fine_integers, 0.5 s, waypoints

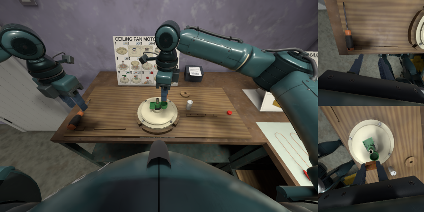R 432 -24 170, -1 0 -100, 98 -21 -1, 29. L 372 301 175, 0 0 -100, -26 -96 0, 44. Base. Head 0 48. Camera 108 0 465, 67 0 -74, 0 -100 0
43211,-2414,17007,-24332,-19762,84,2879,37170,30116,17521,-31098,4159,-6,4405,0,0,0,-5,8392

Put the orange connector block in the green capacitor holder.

44830,3194,14177,-22487,-21845,-1,1680,37182,30137,17507,-31111,4162,-11,4406,0,2,4,-19,8374
